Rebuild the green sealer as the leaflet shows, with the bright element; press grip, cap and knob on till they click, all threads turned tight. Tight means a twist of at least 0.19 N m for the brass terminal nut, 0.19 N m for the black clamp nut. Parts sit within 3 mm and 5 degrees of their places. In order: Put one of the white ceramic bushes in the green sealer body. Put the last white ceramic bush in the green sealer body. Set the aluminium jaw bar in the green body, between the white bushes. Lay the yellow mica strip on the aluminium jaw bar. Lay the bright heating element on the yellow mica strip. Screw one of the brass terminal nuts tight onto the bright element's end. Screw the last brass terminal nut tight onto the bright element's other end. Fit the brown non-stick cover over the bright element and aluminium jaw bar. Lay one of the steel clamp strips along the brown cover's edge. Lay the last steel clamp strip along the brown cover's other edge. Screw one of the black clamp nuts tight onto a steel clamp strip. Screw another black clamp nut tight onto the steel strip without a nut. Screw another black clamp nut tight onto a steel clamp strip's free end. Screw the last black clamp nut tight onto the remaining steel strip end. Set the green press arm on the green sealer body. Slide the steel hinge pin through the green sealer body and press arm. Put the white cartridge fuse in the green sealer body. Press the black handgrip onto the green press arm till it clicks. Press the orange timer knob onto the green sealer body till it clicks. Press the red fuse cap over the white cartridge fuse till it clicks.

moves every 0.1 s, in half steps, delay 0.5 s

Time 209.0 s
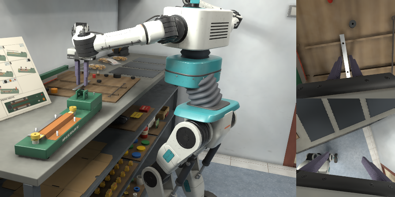C518 R560560728500600500572500569128e630518717 L425602611500600500598500479028e445542539

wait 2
L500480498
L500458490
L504446469
L507444445
L509446425
L510452410
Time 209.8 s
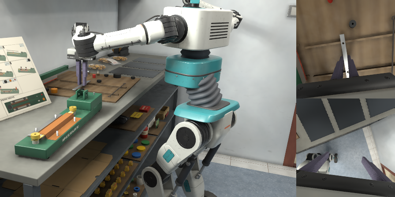C518 R560560728500600500572500569128e630518717 L425602611500600500598500479015e445542539

L511460402500498498500
L512466400
L512470400
L512474398
L514478395
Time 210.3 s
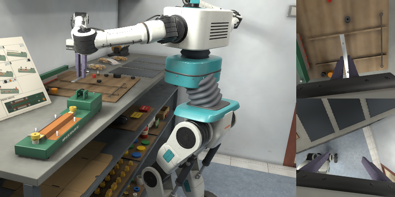C518 R560560728500600500572500569128e630518717 L426588600499600501598501479015e446536529

L514478395
L514480397
L514484395e583464438
L512488396
L512488396
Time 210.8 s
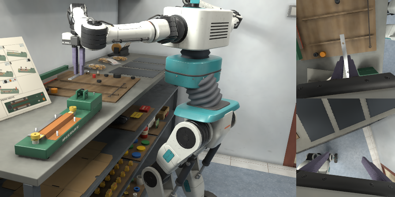C518 R560560728500600500572500569128e630519717 L429579573500600501598500479015e459528505

L514490395
L513492393
L511496394
L511498394
L512500396e559496488
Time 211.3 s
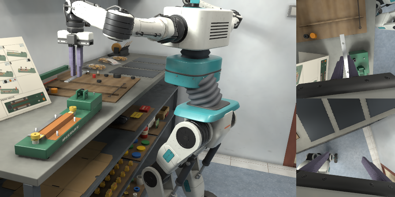C518 R560560728500600500572500569128e630518717 L433574544500600501598500479015e481517487

L514504395e553500491
L514508395e545504493
L512512396
L512520396498498500500
L512528400
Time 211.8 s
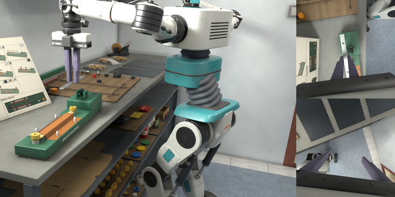C518 R560560728500600500572500569128e630518717 L437573515500600501598500479015e503511480

L511536412
L508544429
L505546454
L503542477
L500530492
